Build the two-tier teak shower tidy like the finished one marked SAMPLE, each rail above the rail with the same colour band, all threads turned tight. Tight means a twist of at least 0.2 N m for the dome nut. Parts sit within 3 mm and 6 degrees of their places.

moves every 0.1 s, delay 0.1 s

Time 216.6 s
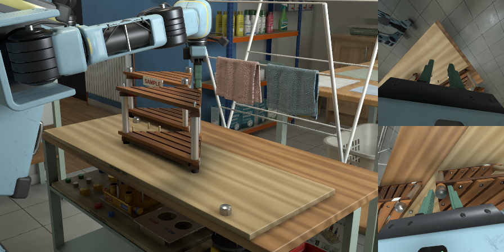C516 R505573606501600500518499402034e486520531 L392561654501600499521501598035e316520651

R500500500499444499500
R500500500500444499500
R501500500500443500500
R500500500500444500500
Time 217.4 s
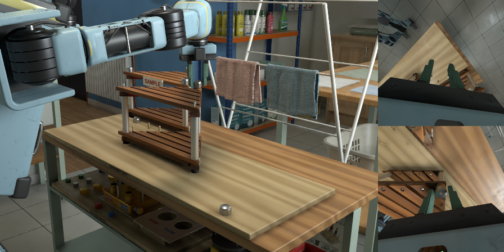C516 R505572606501600499595499532034e486521531 L392561654501600499521501598035e316519651

R500500500500444500500
R500500500500443500500
R500500500500444500500
R500500500500443499500
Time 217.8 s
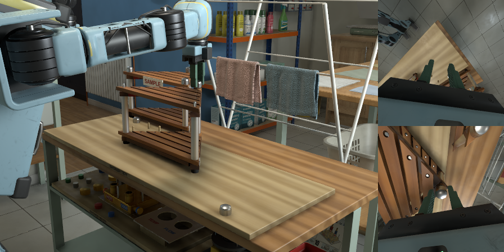C516 R505572606501600500539500592034e487522531 L392561654501600499521501598035e316519651

R500500500499444499500
R500500500499443500500
R500500500499444500466
R500500500500474500500
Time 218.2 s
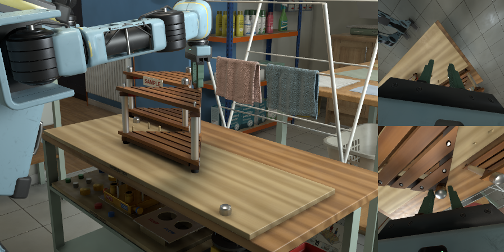C516 R505572606501600499456501590034e486522532 L392561654501600499521501598035e316519651

R500500500500519500500
R500500500500547500500
R500500500501556500500
R500500500501557500500
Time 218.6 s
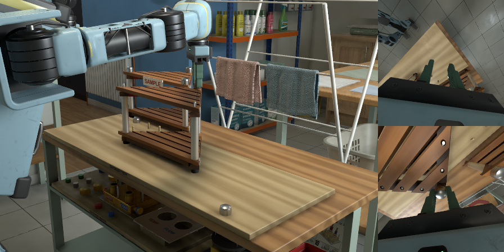C516 R505572606501600499485501599026e486522532 L392561654501600499521501598035e316519651

R500500500501557500500e501496500
R500500500501556500500
R500500500501556500500
R500500500501556500500
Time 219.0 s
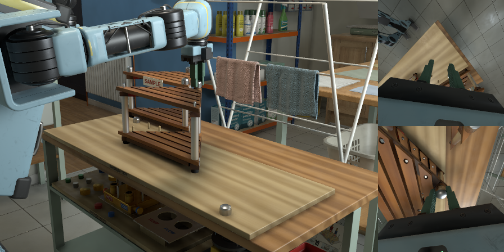C516 R505572606501600499565500576026e486521531 L392561654501600499521501598035e316520651

R500500500501556500500
R500500500501556500500
R500500500500557500500
R500500500500557500500
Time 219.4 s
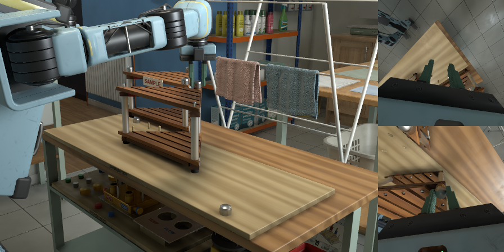C516 R505572606501600499600499500026e487521531 L392561654501600499521501598035e316520651

R499500500501556500500
R499500500501556500500
R499500500501557501500
R499500500500557501500
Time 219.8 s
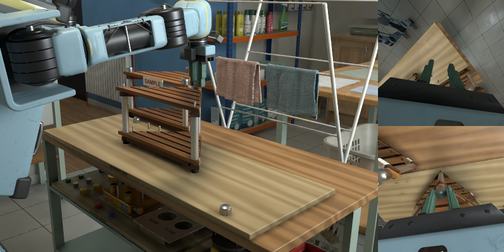C516 R505572606502600499566498425026e487521531 L392561654501600499521501598035e316520651

R499500500500557501500
R499500500501557500500
R499500500501557500500
R499500500501556501500e500496500
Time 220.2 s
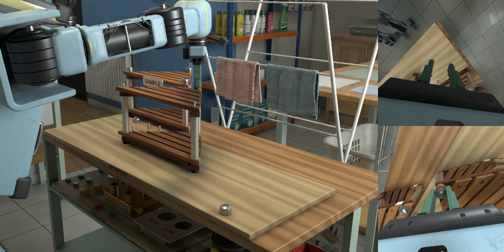C516 R505573606502600499486499401026e487520531 L392561654501600499521501598035e316520651

R499500500501556501500
R499500500500556500500
R499500500500556500500
R499500500501557500500
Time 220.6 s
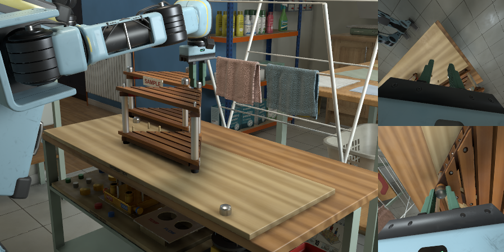C516 R505573606501600499416501445026e486519531 L392561654501600499521501598035e316520651

R499500500501545500500
R500500500500523500500
hold
hold
